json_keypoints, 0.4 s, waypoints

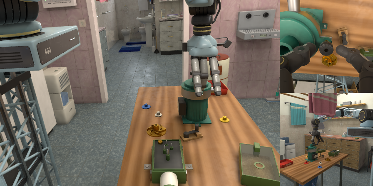R 641 110 191, 0 0 -100, 3 -100 0, 38, tips 0 -32 176, 30 123 158, 0 29 178, -30 123 158. Base. Camera 486 -658 488, -8 92 -39, 100 6 -7
{"arm": {"points": [641.1, 109.7, 311.4, 639.7, 138.8, 191.4, 641.3, 80.7, 191.4], "thumb": [0.0, -32.2, 175.9], "index": [30.3, 123.4, 158.3], "middle": [0.0, 29.2, 178.1], "ring": [-30.3, 123.3, 158.3]}, "base": [0.0, 0.0, 0.000]}

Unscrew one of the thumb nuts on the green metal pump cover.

{"arm": {"points": [640.8, 109.7, 307.5, 639.6, 137.3, 187.5, 641.1, 82.2, 187.4], "thumb": [0.0, -27.1, 175.9], "index": [30.3, 125.8, 156.5], "middle": [0.0, 23.9, 178.2], "ring": [-30.3, 125.8, 156.5]}}
